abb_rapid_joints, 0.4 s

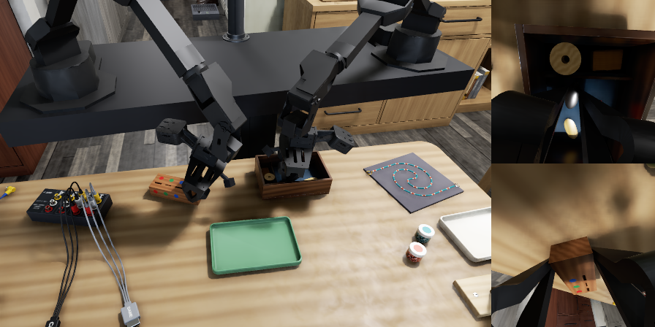R joints 44 46 90 -8 67 168, 356 -221 21, -20 -36 -91, 87 -50 1, 43. L joints 57 63 50 2 65 128, 369 -17 20, -1 -4 -100, -95 32 0, 15. Camera 840 -241 507, -73 20 -65, 25 97 1
T_ROB_R: MoveAbsJ [43.7,46.0,90.1,-7.5,67.1,167.8], vmax, fine, tool0;
T_ROB_R: g_MoveTo 43.4;
T_ROB_L: MoveAbsJ [57.0,63.2,49.7,2.0,65.4,127.6], vmax, fine, tool0;
T_ROB_L: g_MoveTo 14.8;

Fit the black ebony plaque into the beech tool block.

T_ROB_R: MoveAbsJ [43.7,45.2,91.1,-7.5,67.5,167.1], vmax, fine, tool0;
T_ROB_R: g_MoveTo 33.2;
T_ROB_L: MoveAbsJ [56.9,63.3,49.4,2.1,65.9,127.4], vmax, fine, tool0;
T_ROB_L: g_MoveTo 4.8;
